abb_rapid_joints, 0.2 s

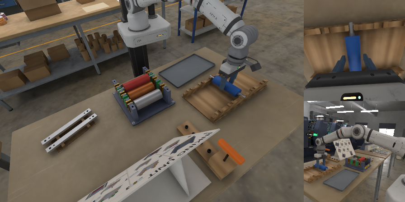R joints -16 69 44 0 67 4, 771 203 51, -1 -1 -100, 22 -98 1, 55. Torso joints 568. Base. Camera 1176 -272 552, -66 17 -73, 35 93 -9
MoveAbsJ [-16.0,69.0,44.3,-0.3,67.3,3.7], vmax, fine, tool0;
g_MoveTo 55.2;
Set_torso [567.8];
Set_base [0.0,0.0,0.0];

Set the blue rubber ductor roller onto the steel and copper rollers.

MoveAbsJ [-16.0,69.5,44.3,-0.3,66.7,3.6], vmax, fine, tool0;
